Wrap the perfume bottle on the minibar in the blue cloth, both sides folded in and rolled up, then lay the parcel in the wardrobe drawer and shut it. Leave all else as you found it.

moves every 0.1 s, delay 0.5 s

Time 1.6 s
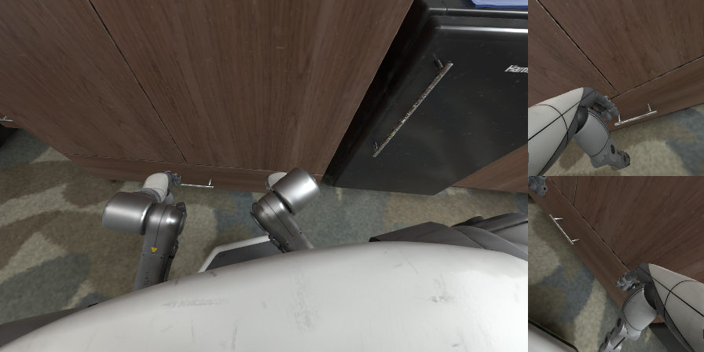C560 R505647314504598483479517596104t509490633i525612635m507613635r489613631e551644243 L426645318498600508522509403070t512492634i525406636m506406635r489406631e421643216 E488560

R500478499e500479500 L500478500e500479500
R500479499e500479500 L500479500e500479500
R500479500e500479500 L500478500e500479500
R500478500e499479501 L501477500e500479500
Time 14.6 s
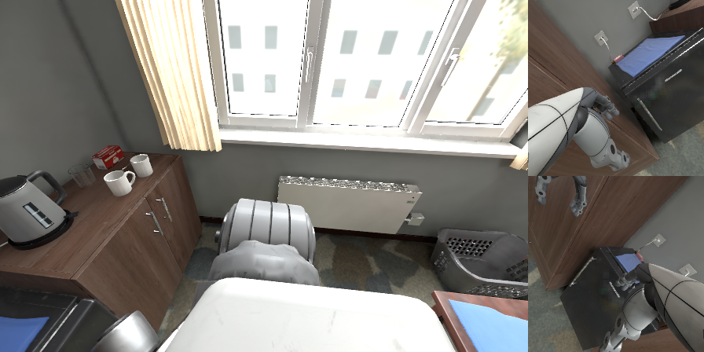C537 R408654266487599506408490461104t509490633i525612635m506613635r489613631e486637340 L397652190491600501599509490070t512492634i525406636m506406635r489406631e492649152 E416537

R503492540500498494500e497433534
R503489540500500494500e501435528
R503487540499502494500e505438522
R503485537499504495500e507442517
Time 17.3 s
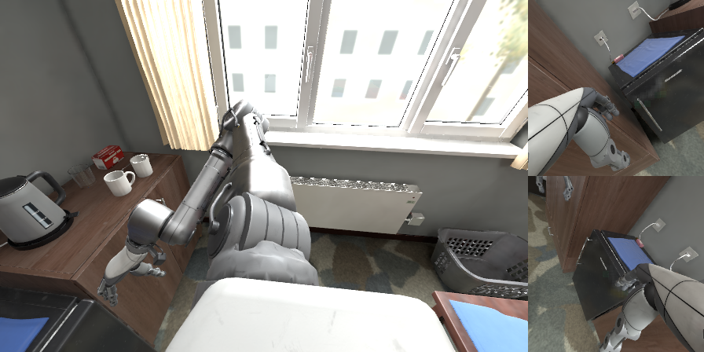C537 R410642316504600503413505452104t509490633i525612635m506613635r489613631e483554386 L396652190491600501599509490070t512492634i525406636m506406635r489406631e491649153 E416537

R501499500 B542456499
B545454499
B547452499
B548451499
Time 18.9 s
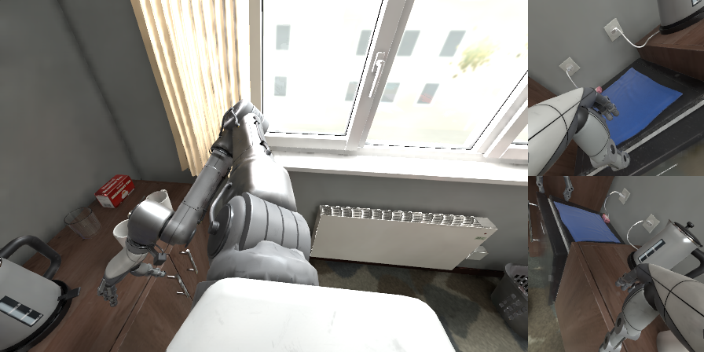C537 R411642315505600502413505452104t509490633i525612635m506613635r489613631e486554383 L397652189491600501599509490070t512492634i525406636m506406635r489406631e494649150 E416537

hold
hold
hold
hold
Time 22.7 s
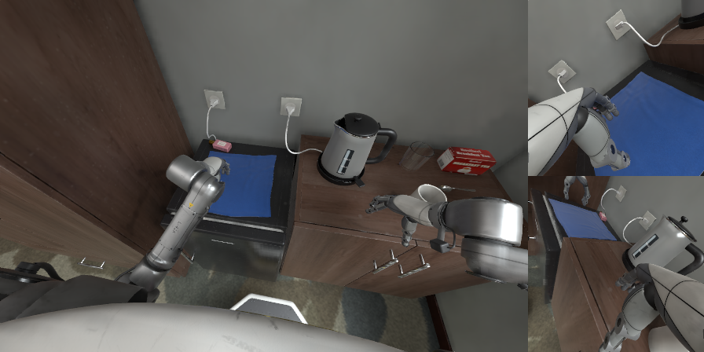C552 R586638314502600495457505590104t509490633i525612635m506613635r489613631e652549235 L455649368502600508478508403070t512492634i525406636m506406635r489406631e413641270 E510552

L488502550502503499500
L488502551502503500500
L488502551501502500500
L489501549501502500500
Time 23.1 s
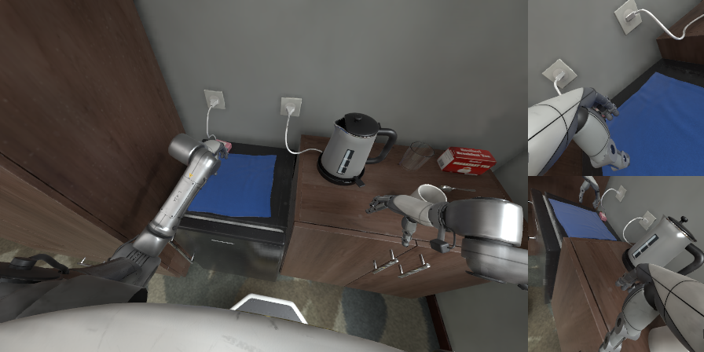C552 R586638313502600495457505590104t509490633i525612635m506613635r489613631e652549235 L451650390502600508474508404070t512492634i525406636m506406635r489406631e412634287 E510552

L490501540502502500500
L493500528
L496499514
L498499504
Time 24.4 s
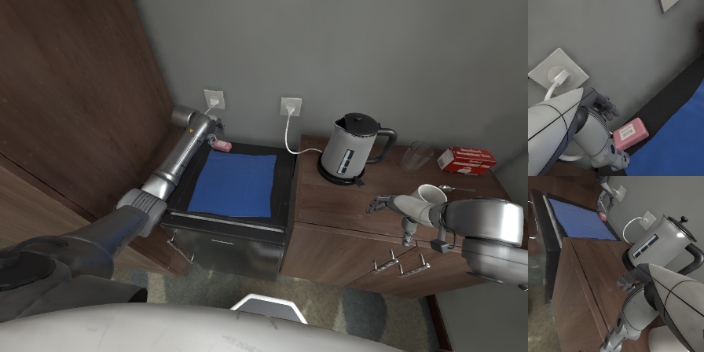C552 R586638313502600495457505590104t509490633i525612635m506613635r489613631e652549235 L443652426503600509468510406070t512492634i525406636m506406635r489406631e415618313 E510552

L500514500
L499509500
L499504499
hold
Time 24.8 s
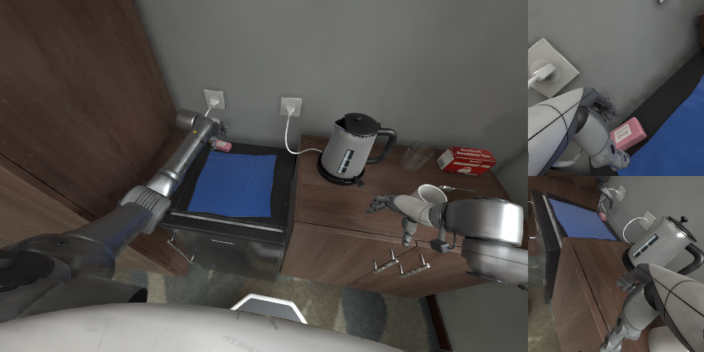C552 R586638313502600495457505590104t509490633i525612635m506613635r489613631e652549235 L445660429504600509465509407070t512492634i525406636m506406635r489406631e418617316 E510552

hold
hold
hold
hold
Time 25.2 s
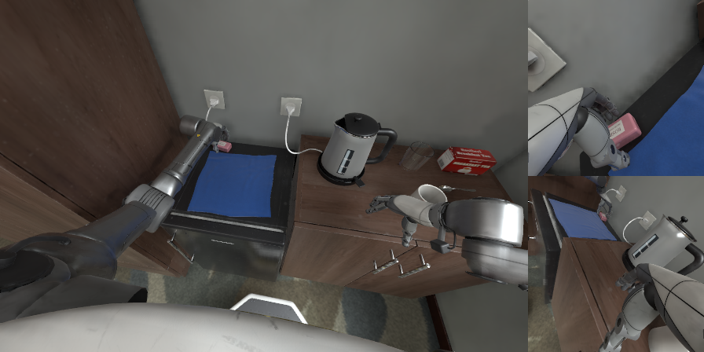C552 R586638313502600495457505590104t509490633i525612635m506613635r489613631e652549235 L445666429503600509464509407070t512492634i525406636m506406635r489406631e419617316 E510552

hold
L499499499
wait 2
Lt500498500i500502500m500503500r500503500
Lt501494500i500506500m500507500r500507500
Lt501491500i500509500m500510500r500510500
Lt502490500i500510500m500511500r500511500
Lt502490500i500511500m500511500r500511500
Lt502490500i500511500m500511500r500497500
Lt502490500i500506500m500505500
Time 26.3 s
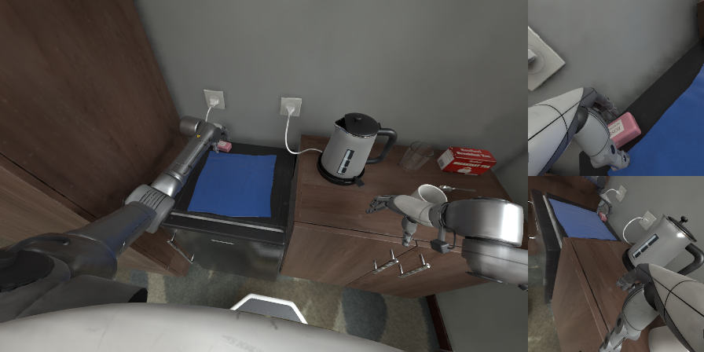C552 R586638313502600495457505590104t509490633i525612635m506613635r489613631e652549235 L445666429503600509465510407068t512491634i525408636m506408635r489408631e419617316 E510552

Lt500494499i500504499m500502499r500501500
Lt502479495i499512497m500505498r500503499
Lt503465489i498520494m500510496r500505499
Lt504462487i498522494m500512496r500506499
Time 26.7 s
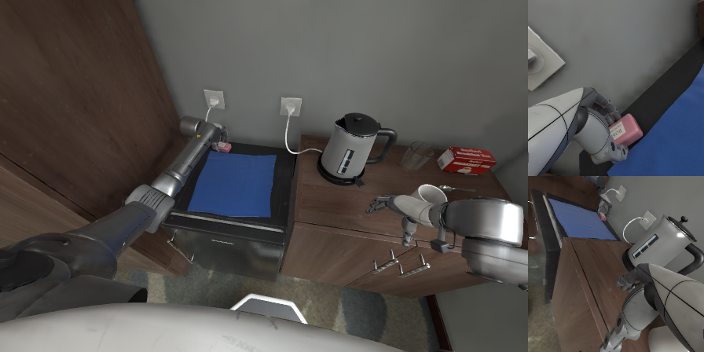C552 R586638313502600495457505590104t509490633i525612635m506613635r489613631e652549235 L445666429503600509465510407043t514480634i525420636m506421636r489421631e419617316 E510552

Lt504461486i498525492m500515495r500505500
Lt504461486
Lt504461486r500504499
Lt504461486r500505499
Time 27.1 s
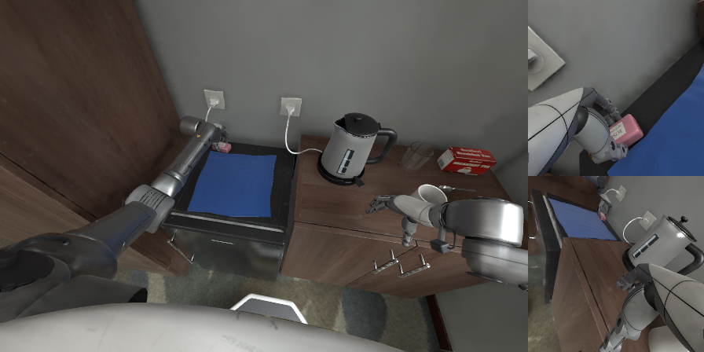C552 R586638313502600495457505590104t509490633i525612635m506613635r489613631e652549235 L445666429503600509465509407040t514477634i525422636m507422635r489420631e419617316 E510552

L499495498t504461486
L499488496t504461486i497524493
L500481491500497500500t504460486
L502478484500492500500t504460486
L506482480500488500500t504460486
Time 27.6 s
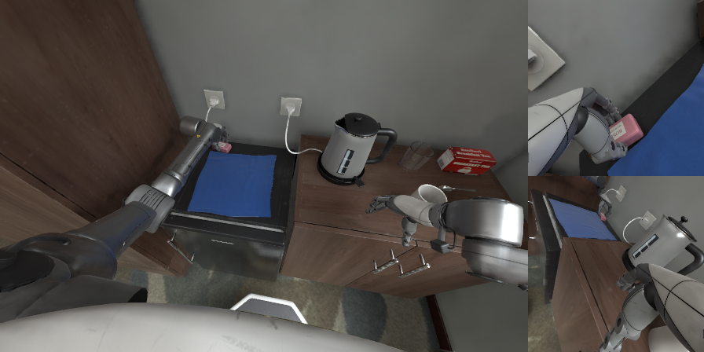C552 R586638313502600495457505590104t509490633i525612635m506613635r489613631e652549235 L445666429503600509465509407039t514477634i526423636m507422635r489421631e419617316 E510552

L508490478500485500500t504460486
L509496478500484500500t504460486r500502500
L510498478499483500500t504461486r500503500
L510500478499482500500t504461485r500503500
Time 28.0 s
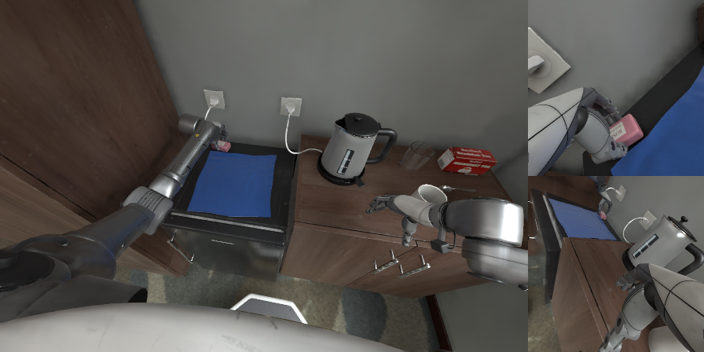C552 R586638313502600495457505590104t509490633i525612635m506613635r489613631e652549235 L445662427503600509466510406039t514478634i525423635m507422635r489422631e418618314 E510552

L509500478500482500500t504461485r500503500
L509499478500483501500t504461486r500503500e518510487
L510499478499483501500t504461486r500503500e511507491
L510499479500483500500t504461486r500503500e506505494
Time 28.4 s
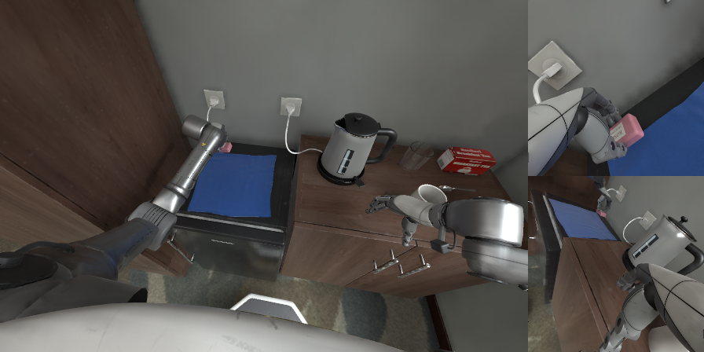C552 R586638313502600495457505590104t509490633i525612635m506613635r489613631e652549235 L449657418501599510489510401039t514477634i525423635m507422635r489426630e423628304 E510552

L509500478500483500500t504461486r500503500e505503495
L509499478499482500500t505461486r500503500e505502497
L509499478499482500500t505461486r500503500e505501499
L509500479500483500500t505461486r500500501e506500500
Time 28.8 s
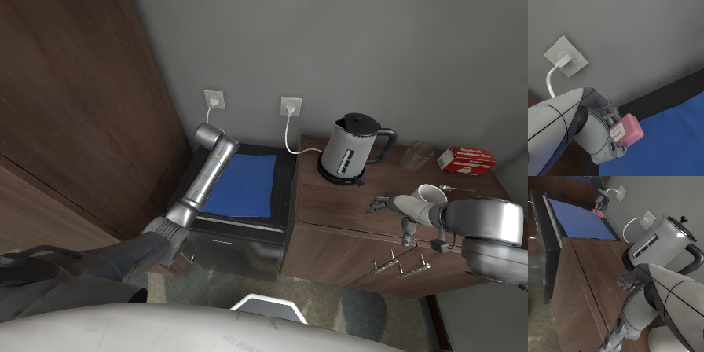C552 R586638313502600495457505590104t509490633i525612635m506613635r489613631e652549235 L453657409499600510515510402039t514477634i525423635m507422635r489430630e430633298 E510552

L509502479500483501500t505461486r500497501e506500501
L508507482499485501500t505461486r500496501e504499502
L506513487499489500500t505461486e499499503
L503515492499494500500t505461486r500500499e496498502
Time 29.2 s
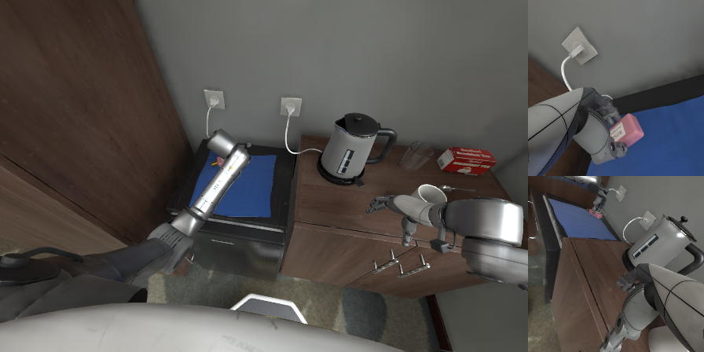C552 R586638313502600495457505590104t509490633i525612635m506613635r489613631e652549235 L456657401497600509537510408039t514477634i525423635m507422635r489433630e431634295 E510552

L500513497t505461486m498515495r500502499
L499509499t505461486r500505499
Lt505461486r500503500
L499505498t505461486
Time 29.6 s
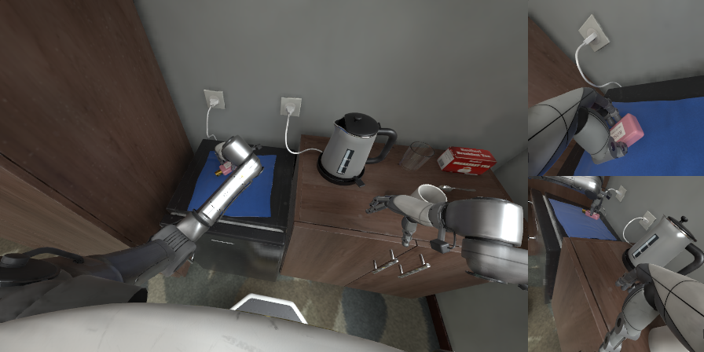C552 R586638313502600495457505590104t509490633i525612635m506613635r489613631e652549235 L460659392494599508560510421039t514477634i525423635m507422636r489432631e433635295 E510552

Lt505461486
Lt505461486r500500501
L499499500500500500500t505461486r500499502
Lt505461486
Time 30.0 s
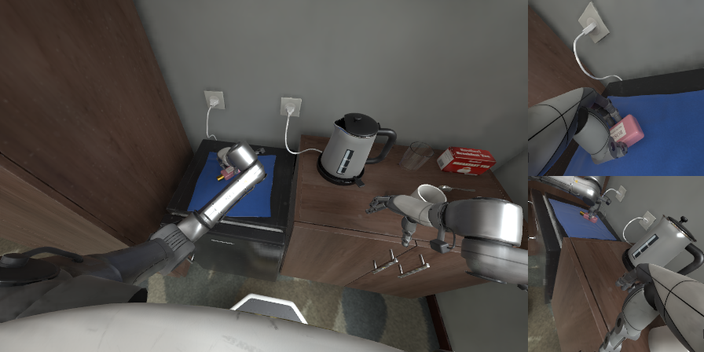C552 R586638314502600495457505590104t509490633i525612635m506613635r489613631e652549236 L461663391493599507563510423039t514477634i525423636m506422636r489432629e432634295 E510552

Lt504461486
Lt504461486r500500501
Lt504461486
L499499499500500500500t504461486
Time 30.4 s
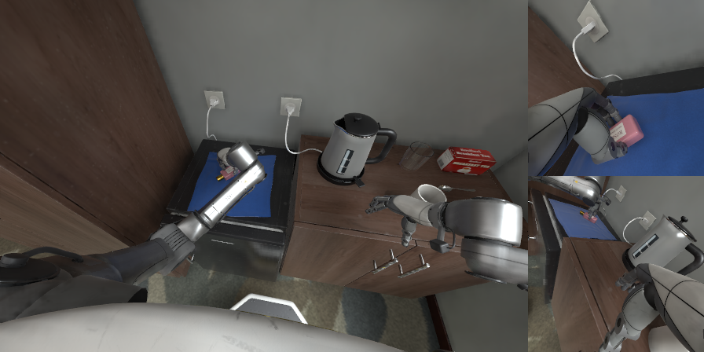C552 R586638314502600495457505590104t509490633i525612635m506613635r489613631e652549236 L461663391493599507562510423039t514477634i525423636m506422635r489434628e432634295 E510552

Lt504461486r500499501
Lt504461486r500498501
Lt504461486r500497502
Lt504461486
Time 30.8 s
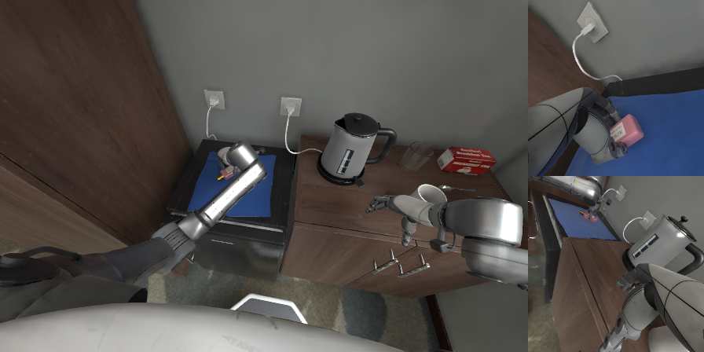C552 R586638313502600495457505590104t509490633i525612635m506613635r489613631e652549235 L461663391492599507562510423039t514477634i525423636m506422636r489434629e432634296 E510552

L499499499500500500500t504461486
Lt504461486r500496502
Lt504461486m500516495r500495502
Lt504461486
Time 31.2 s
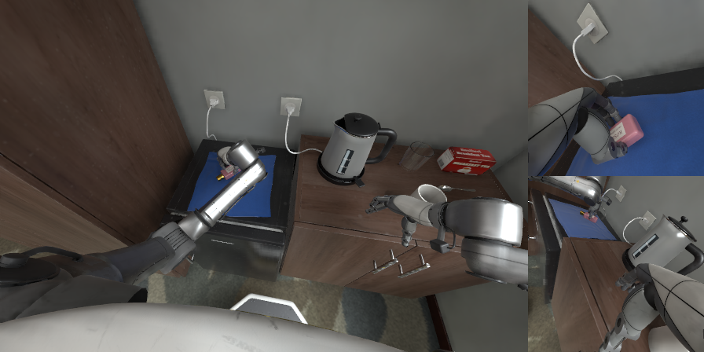C552 R586638313502600495457505590104t509490633i525612635m506613635r489613631e652549235 L461663391492599506562510422039t514477634i525423636m506422636r489434629e433634296 E510552

Lt502472492i498518495m500511497r500496501
Lt500492499i499505499m499503499r500499500
Lt500501500i500499500m499500500r500501500
Lm499500500r500499500
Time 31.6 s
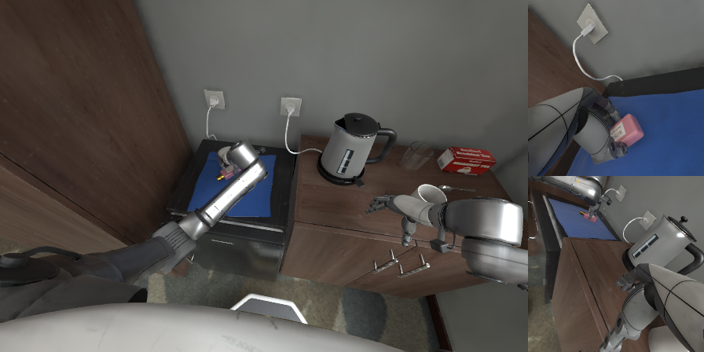C552 R586638313502600495457505590104t509490633i525612635m506613635r489613631e652549235 L461662391491599506562510422039t514477634i525423636m506422636r489434630e433634296 E510552

Li500499500m500499500
Lt500500499r500498500
Lt500502500i500497500m500497500r500496500
Lt499506500i500494500m500494500r500490501
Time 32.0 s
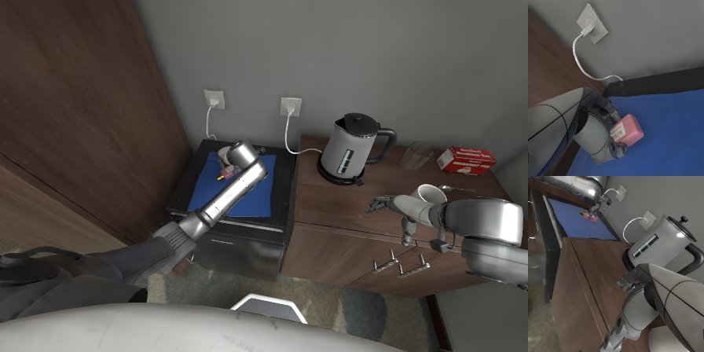C552 R586638313502600495457505590104t509490633i525612635m506613635r489613631e652549235 L461662391491599506562510422040t514478634i525422636m507421636r489434630e433634296 E510552

Lt499507500i500493499m500492499r500484501
Lt499504500m500495499r500486501
Lm500499500r500490501
hold
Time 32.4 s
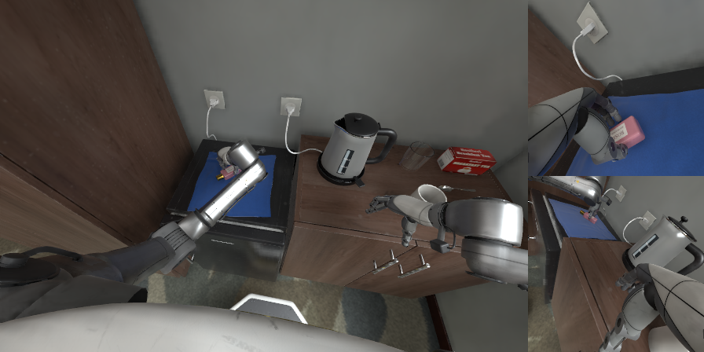C552 R586638313502600495457505590104t509490633i525612635m506613635r489613631e652549235 L461663391492599506562510422043t514480634i525421636m506420636r489432630e433634296 E510552

Lt500499500r500498500
hold
hold
L499495499501500498500t500497500i500502500m500503499r500502500
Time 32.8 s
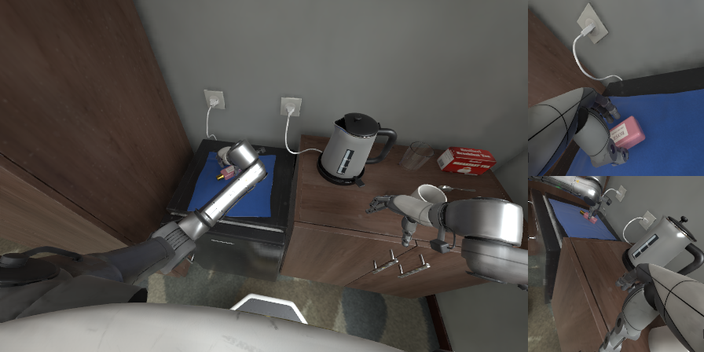C552 R586638313502600495457505590104t509490633i525612635m506613635r489613631e652549235 L461663391492599506562510422057t513486634i525413635m506412635r489416631e433634296 E510552

L497490500501500497500t501495500i500505500m500506499r500505500
L488487509500500497500m500505500r500505500
L478488520499500498500t500501500i500501500m501500500
L470496530497500498500t500491499i499504500m500501500
L464503536497500497500t500499500i500501500m500501500r500501500
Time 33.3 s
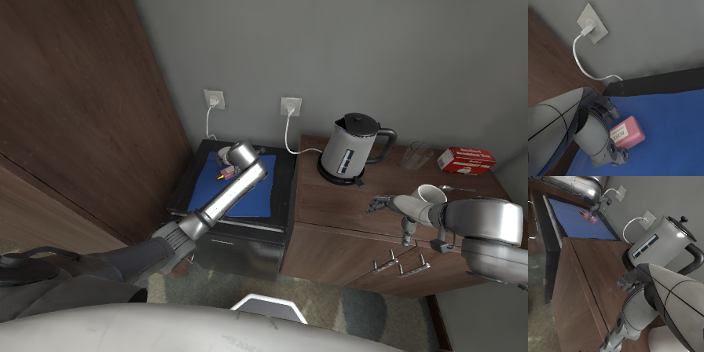C552 R586638313502600495457505590104t509490633i525612635m506613635r489613631e652549235 L461662391492599506562510422056t513485634i525413635m506413636r489413631e433634296 E510552

L462508537497500497500t500496500i500502500
L465510534497500497500t500502500e488481524
L477515523t500501500
L488519510
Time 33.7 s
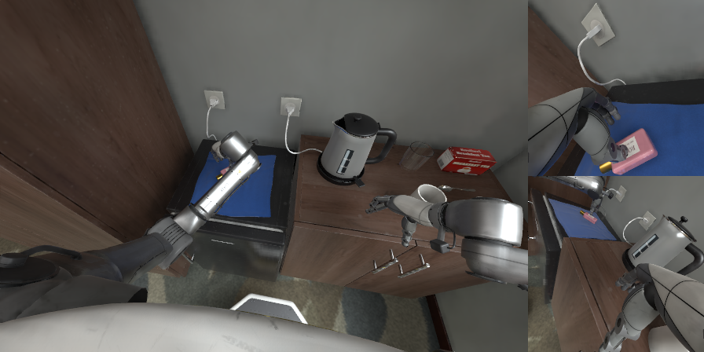C552 R586638313502600495457505590104t509490633i525612635m506613635r489613631e652549235 L453658399496600505563506422047t513481634i525418635m507418635r489418631e429631301 E510552

L495517502
L499511500
L500505499
hold
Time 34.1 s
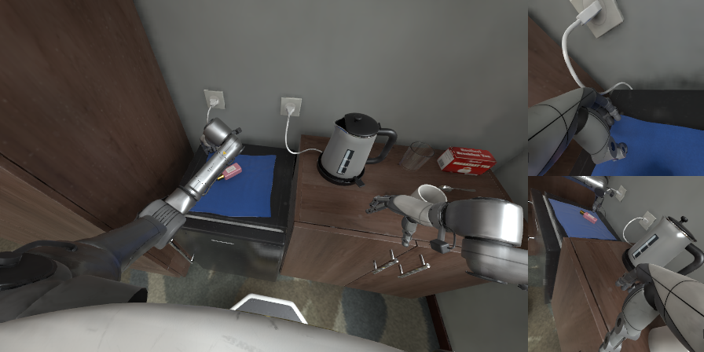C552 R586638313502600495457505590104t509490633i525612635m506613635r489613631e652549235 L440663412500600499563500422043t514478634i525420635m506419635r489419631e425624310 E510552

hold
hold
L499503499
L499505499t500501501i500500501
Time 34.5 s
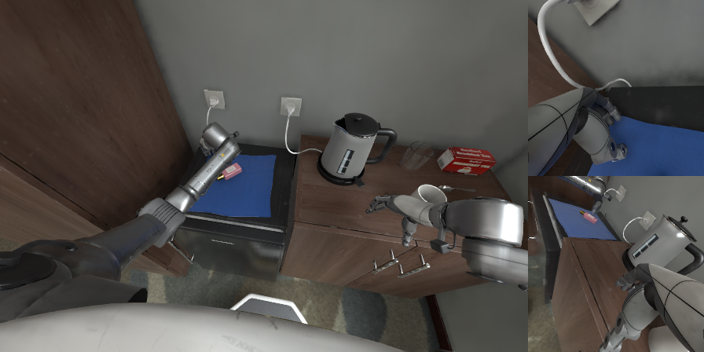C552 R586638313502600495457505590104t509490633i525612635m506613635r489613631e652549235 L439669413500600500563500422043t514479634i525420635m506419635r489419631e425624309 E510552

hold
Lm501500501
Li500499500
hold
Lt500498500i500503500m500502500r500502500
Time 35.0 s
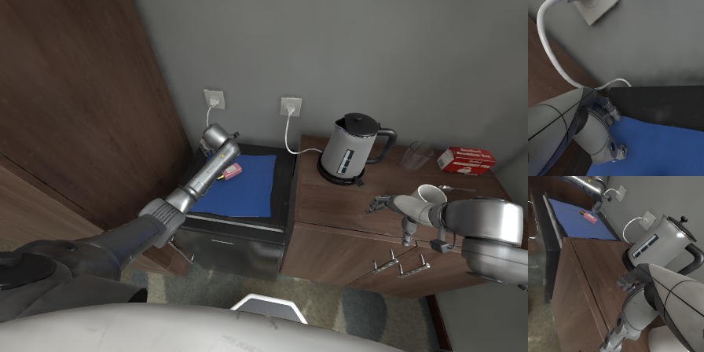C552 R586638313502600495457505590104t509490633i525612635m506613635r489613631e652549235 L439669413500600501563501422043t514479634i525420635m506419635r489419631e425624309 E510552

Lt501495500i500505500m500505500r500505500
L500504498t501494500i500506500r500505500
Li500506500m500505500r500505500
L500504497t501494500i500506500m500505500r500505500
Lt501494500i500506500m500505500r500505500
Lt501494500i500506500m500505501r500505500
L500504498t501494499i500506499m500505500r500505500
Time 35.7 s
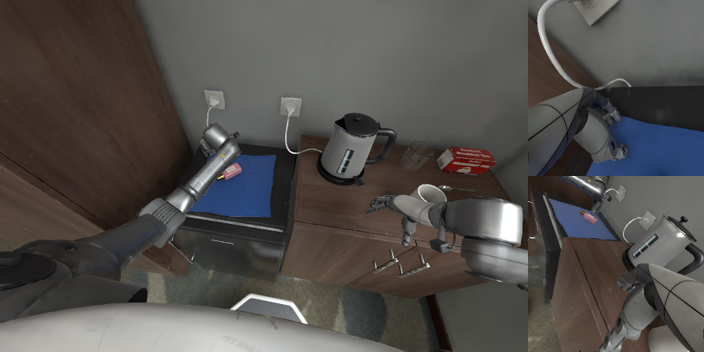C552 R586638314502600495457505590104t509490633i525612635m506613635r489613631e652549236 L439669414500600501563501422040t514478635i525422636m507422635r489421631e425624310 E510552

Lt501494500i500506500m500505500r500505500
L500504498t501494500i500506500m500505500r500505500
L500504497t501494500i500505500m500505500r500505500
Lt501493499i500506499m500505500r500505500
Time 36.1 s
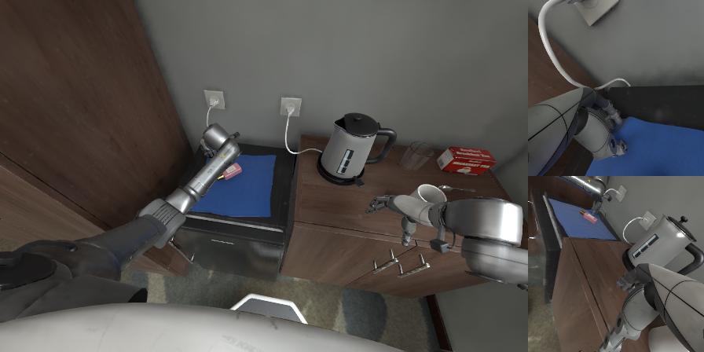C552 R586638314502600495457505590104t509490633i525612635m506613635r489613631e652549236 L439669413500600501563501422028t515473635i525429636m507428635r489428631e425625309 E510552

Lt501493499i500506500m500505500r500505500
L499504498t501493499m500504500r500505500
L500504498t501494500i500505500m500504500r500505500
Lt501494500i500506499m500504500r500506500
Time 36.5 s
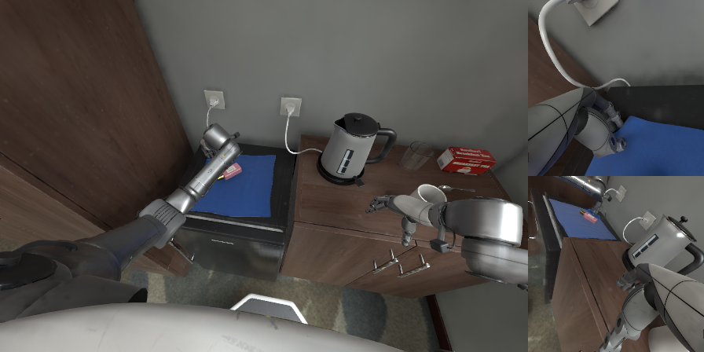C552 R586638314502600495457505590104t509490633i525612635m506613635r489613631e652549236 L440669413500600501563501422017t515469635i525436636m507435635r489434631e426625309 E510552

L500504498t500499500m500505501r500506500
Lt500499499m500505500r500505500
Lt501497499i499502499
Lt502480494i497509497m499504498
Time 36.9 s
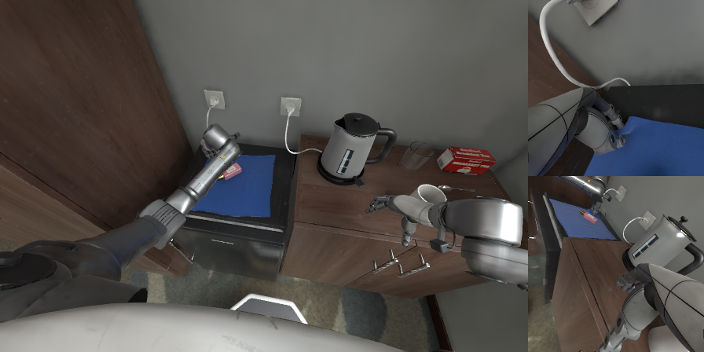C552 R586638314502600495457505590104t509490633i525612635m506613635r489613631e652549236 L440669412500600501563500422006t516464635i525443636m507441635r489440632e426625309 E510552

Lt504465487i495516493m499507496
Lt506456478i494522489m499510493
Lt506457478i493522489m499511493
Lt506457478m498512493
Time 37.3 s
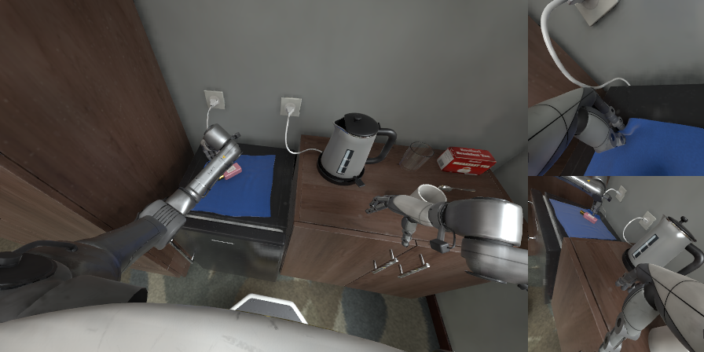C552 R586638314502600495457505590104t509490633i525612635m506613635r489613631e652549236 L440669412500600501563501422003t516464635i526446636m507445636r489447632e426625309 E510552

Lt506457479i493523489
L499503498t506458479
L500497495t506458478
L502489492t506458478
L505478488t506458478
